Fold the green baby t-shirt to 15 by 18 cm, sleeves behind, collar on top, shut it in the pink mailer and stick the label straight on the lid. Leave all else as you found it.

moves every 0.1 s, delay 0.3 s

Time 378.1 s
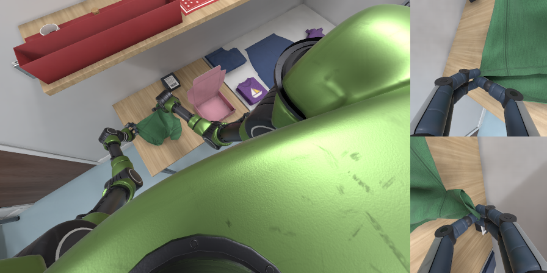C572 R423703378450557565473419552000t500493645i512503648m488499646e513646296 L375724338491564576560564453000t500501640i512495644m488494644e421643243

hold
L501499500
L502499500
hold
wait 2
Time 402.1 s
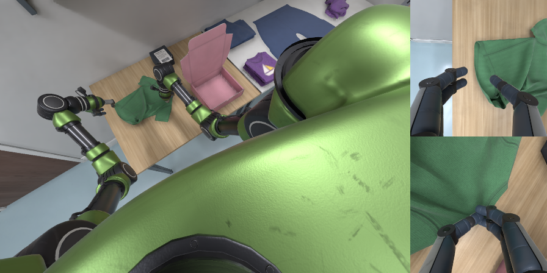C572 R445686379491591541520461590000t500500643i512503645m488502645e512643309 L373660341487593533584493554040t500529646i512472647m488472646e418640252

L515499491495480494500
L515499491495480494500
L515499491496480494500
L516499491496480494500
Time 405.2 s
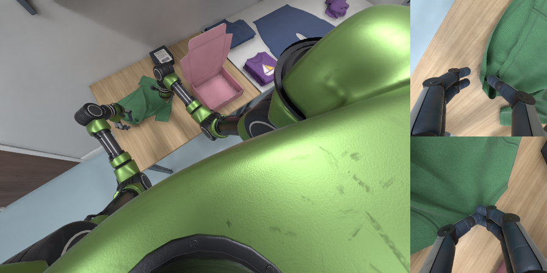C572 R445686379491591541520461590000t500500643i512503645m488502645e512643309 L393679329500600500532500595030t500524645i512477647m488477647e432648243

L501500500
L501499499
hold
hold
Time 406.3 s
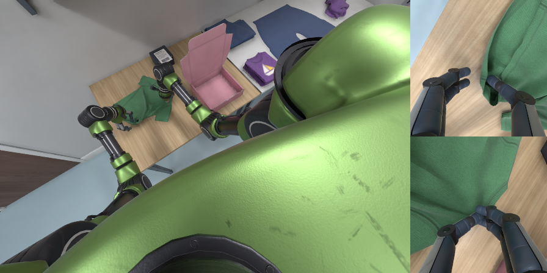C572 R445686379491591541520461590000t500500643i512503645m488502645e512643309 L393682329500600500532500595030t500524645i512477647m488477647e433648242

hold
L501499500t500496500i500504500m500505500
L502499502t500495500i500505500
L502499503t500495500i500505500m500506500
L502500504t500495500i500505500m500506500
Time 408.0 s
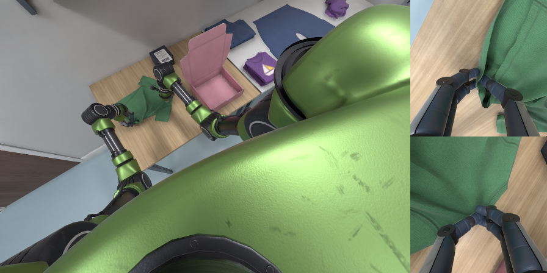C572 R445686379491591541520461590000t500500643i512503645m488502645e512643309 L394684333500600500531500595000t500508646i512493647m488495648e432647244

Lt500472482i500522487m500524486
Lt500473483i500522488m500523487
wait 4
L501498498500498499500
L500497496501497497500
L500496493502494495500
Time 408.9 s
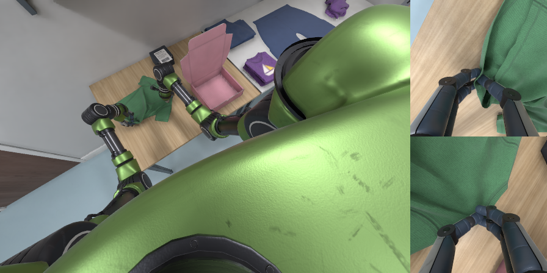C572 R445686379491591541520461590000t500500643i512503645m488502645e512643309 L394684333500600500531500595000t500505646i512496647m488497648e432647244

L499496490503492493500
L499495487504490491500
L498494486504488489500
L498495484504487488500
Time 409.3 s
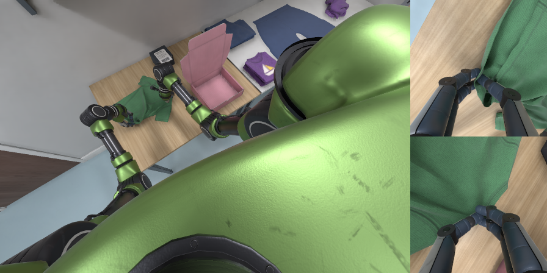C572 R445686379491591541520461590000t500500643i512503645m488502645e512643309 L394683331504600501527498596000t500505646i512496647m488498647e432648243

L499496484504487488500
L499497484504487488500
L500498484504487487500
L500499484503487487500
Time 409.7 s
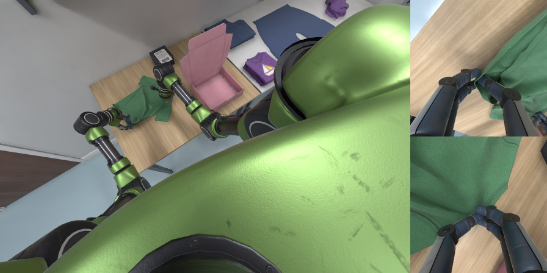C572 R445686379491591541520461590000t500500643i512503645m488502645e512643309 L393682327516598508512490599000t500505646i512496647m488498647e433649239

L500500483503488486500
L500501483502488486500
L501501483502489486500
L501502485501490487500
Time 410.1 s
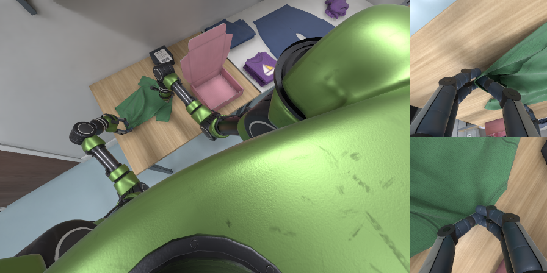C572 R445686379491591541520461590000t500500643i512503645m488502645e512643309 L394681321530594516494485599000t500505646i512496647m488498647e435651233

L501502487501491489500
L501502490501493492500
L502501493501495494500
L501500496
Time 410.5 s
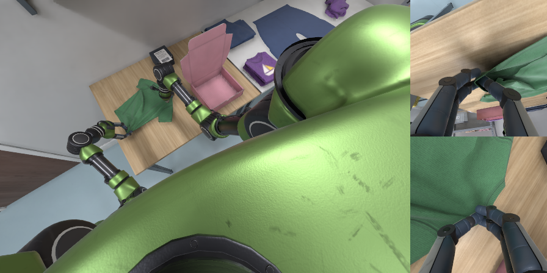C572 R445686379491591541520461590000t500500643i512503645m488502645e512643310 L394682316543587523478485596000t500505646i512496647m488498647e436652229

hold
hold
hold
R501495499t500516490i500487493m500486492
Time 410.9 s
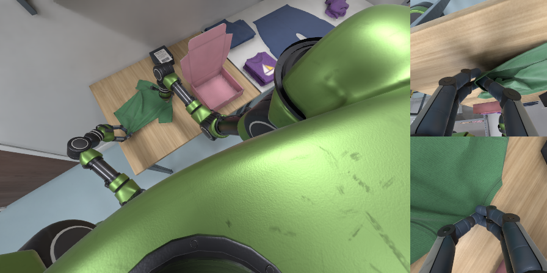C572 R445686379491591541520461590000t500500643i512503645m488502645e512643310 L394682314547584527471486595000t500505646i512496647m488498647e437652227

R501490499500501501500t500504496i500497497m500497497
R500484499500502502500t500488502i500510501m500510501
R499479498500502502500t500482503i500515502m500515502
R497476497499503503500m500514502
R495474496498504504500
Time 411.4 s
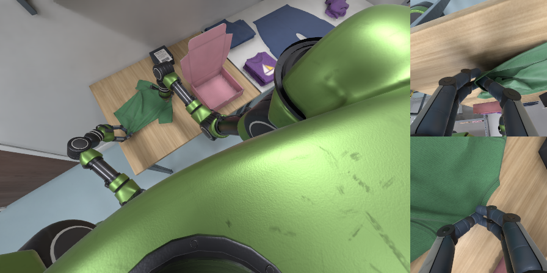C572 R445684379491591541520461590000t500498643i512504645m488503645e512643310 L394682314547584527471486595000t500505646i512496647m488498647e438652227

R491477494496507506500
R487480492494509508500i500501500
R481483489493511509500t500499500
R475484487492512510500
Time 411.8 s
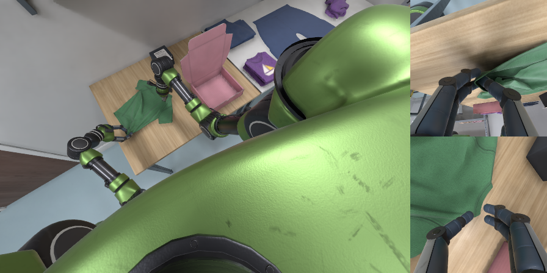C572 R443676378489591540526464589018t500482646i512518647m488517647e511643310 L394682314547584527471486595000t500505646i512496647m488498647e437652227

R470485484492512510500
R466487483492512511500
R464489482492512511500
R463490481492512511500
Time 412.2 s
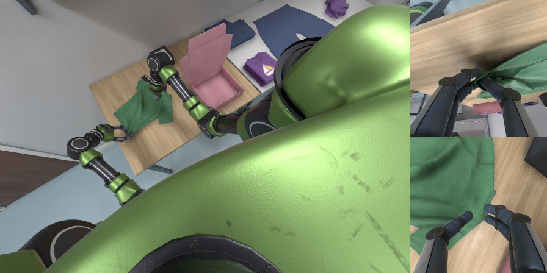C572 R436670374484593534541475588020t500481646i512518647m488518647e509642311 L394682314547584527471486595000t500505646i512496647m488498647e437652227

R464492481492512511500
R466494481492512510500
R468497483492511510500
R470498484491510509500
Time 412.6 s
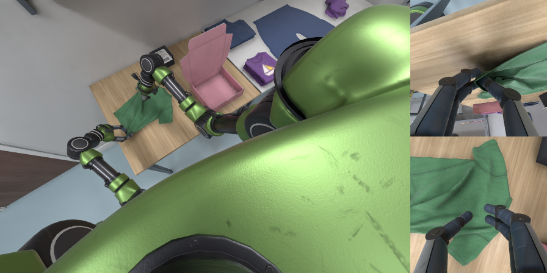C572 R422666367477593527556490582020t500481646i512518647m488518647e506641311 L394682314547584527471486595000t500505646i512496647m488498647e438652227

R472499485491510508500
R472500485490510508500
R472501484491510508500
R473502485491510508500
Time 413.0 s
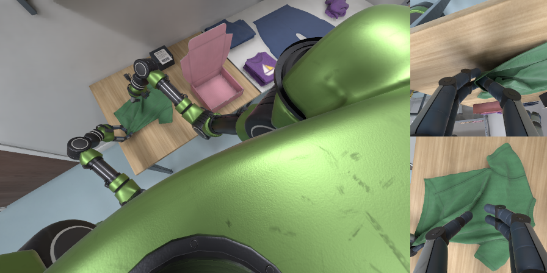C572 R411665361470593521568505574020t500481646i512518647m488518647e503640310 L394682314547584527471486595000t500505646i512496647m488498647e438652227

R473502484491509507500
R474504485490509507500
R473505485490509508500
R474507485490510508500
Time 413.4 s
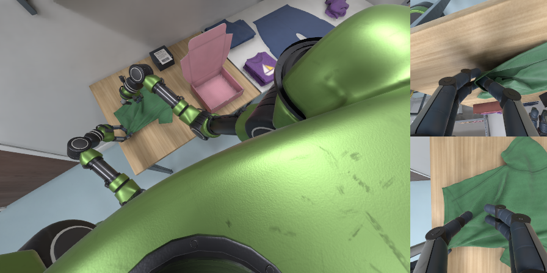C572 R400666355464592514575519563020t500481646i512518647m488518647e501639309 L394682314547584527471486595000t500505646i512496647m488498647e438652227

R477506487492509507500
R481506488493507506500
R486505491495505504500
R491505494496504503500
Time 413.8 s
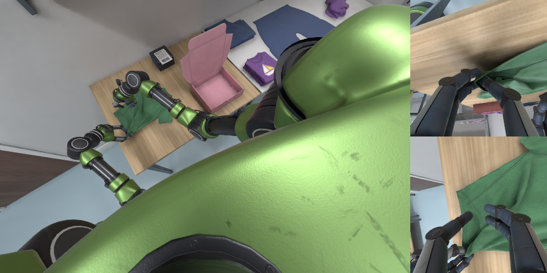C572 R390668350458590508580533551020t500481646i512518647m488518647e499639307 L394682314547584527471486595000t500505646i512496647m488498647e438652227

R495502496
hold
hold
hold
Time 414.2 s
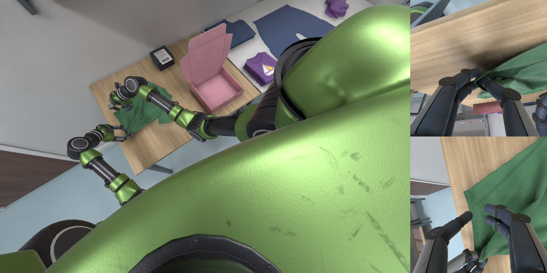C572 R385670347454589505581540543020t500481646i512518647m488518647e498638306 L394682314547584527471486595000t500505646i512496647m488498647e438652227

R499501500
R496503500
R493505500
R491507500
R490511500
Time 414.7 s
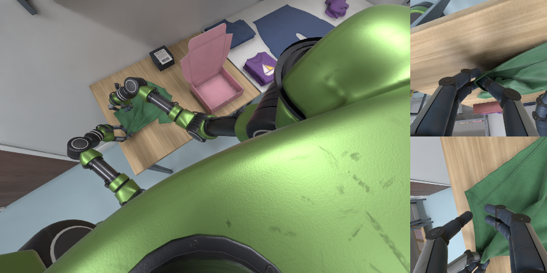C572 R384670347453588505581540543020t500481646i512518647m488518647e497638306 L394682314547584527471486595000t500505646i512496647m488498647e438652227

R491514500
R494517500
R497517499
R500516499500500501500
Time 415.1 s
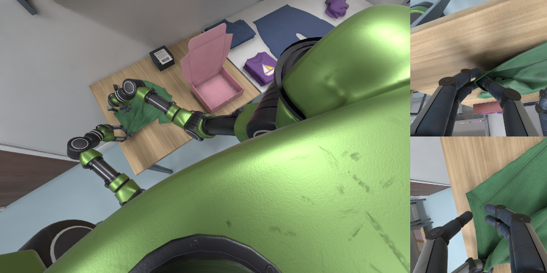C572 R381673347454588504581540543020t500481646i512518647m488518647e495637307 L394682314547584527471486595000t500505646i512496647m488498647e438652227

R501514499
R501512500
R501508500
R501504500
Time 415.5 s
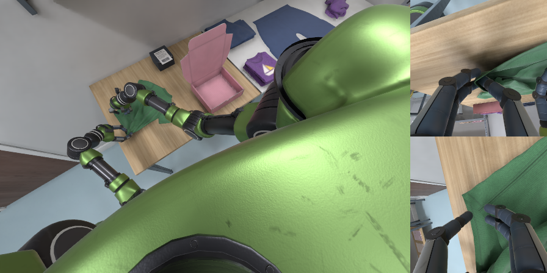C572 R379680347453588504581541543020t500481646i512518647m488518647e494636307 L394682314547584527471486595000t500505646i512496647m488498647e438652227

hold
hold
hold
R500499500 L501499499
